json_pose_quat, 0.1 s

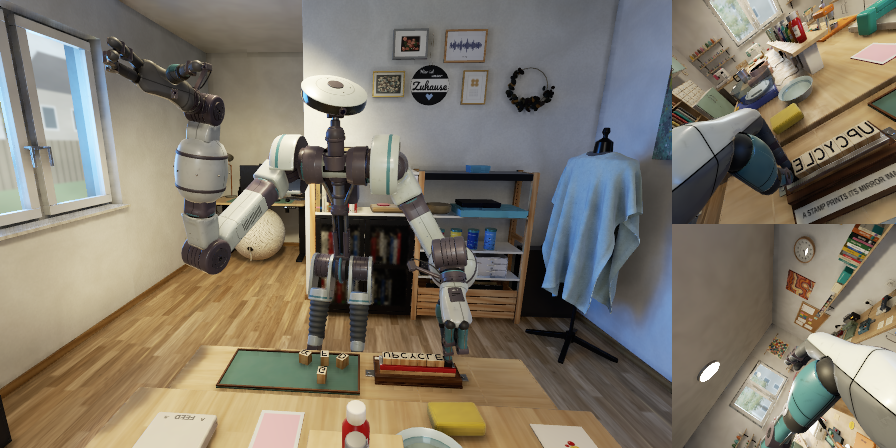R 704 -223 711, 75 64 16, 63 -77 12, 119, tips 21 -14 152, 30 130 154, 6 130 155. L 560 392 55, 4 1 -100, -98 -19 -5, 0, tips 21 -45 153, 25 -65 155, 8 -54 93. Base. Camera 1339 273 546, -95 -20 -22, -21 98 1
{"right": {"position": [0.704, -0.223, 0.711], "rotation": [0.222, -0.592, -0.260, -0.730], "gripper": 0.119, "thumb": [0.021, -0.014, 0.152], "index": [0.030, 0.130, 0.154], "middle": [0.006, 0.130, 0.155]}, "left": {"position": [0.560, 0.392, 0.055], "rotation": [0.017, -0.771, 0.637, -0.014], "gripper": 0.000, "thumb": [0.021, -0.045, 0.153], "index": [0.025, -0.065, 0.155], "middle": [0.008, -0.054, 0.093]}, "base": [0.000, 0.000, 0.000]}

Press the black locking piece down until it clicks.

{"right": {"position": [0.705, -0.222, 0.710]}, "left": {"position": [0.559, 0.392, 0.040], "rotation": [0.015, -0.771, 0.637, -0.012], "thumb": [0.022, -0.050, 0.151], "index": [0.027, -0.057, 0.152], "middle": [0.008, -0.054, 0.091]}}
